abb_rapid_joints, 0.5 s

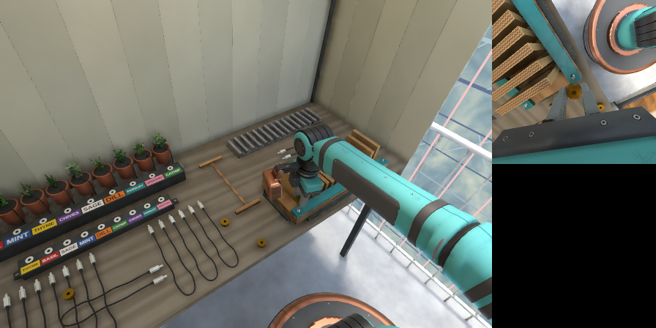R joints -4 -22 124 0 78 -80, 422 27 116, 0 0 -100, -99 10 0, 26. Base. Camera -26 397 805, 66 -27 -70, -36 -93 3
MoveAbsJ [-4.2,-22.3,124.2,0.0,78.1,-79.9], vmax, fine, tool0;
g_MoveTo 26.4;
Set_base [0.0,0.0,0.0];

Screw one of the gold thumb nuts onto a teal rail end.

MoveAbsJ [-3.3,-22.0,127.3,0.0,74.5,-81.0], vmax, fine, tool0;
g_MoveTo 0.8;
Set_base [0.1,0.1,0.0];
